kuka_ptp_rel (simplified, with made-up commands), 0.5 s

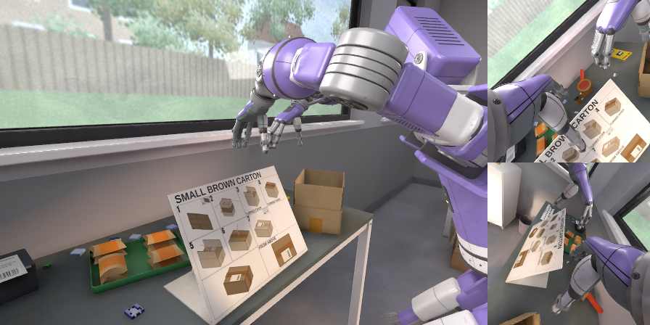R joints 143 45 -102 108 104 -54 8, 501 -63 337, 0 0 -100, 58 81 0, 96, tips 15 -12 123, 21 106 124, 4 106 125, -12 107 122. L joints 147 49 -105 103 97 -58 21, 548 132 352, 0 0 -100, -83 56 0, 96, tips 15 12 123, 21 -104 125, 4 -106 125, -13 -107 122. Torso joints 408. Base. Camera 255 846 477, 40 -89 -22, -91 -41 2

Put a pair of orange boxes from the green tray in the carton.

SET_base({forward 56.5, left 81.3, turn_left -2.44})
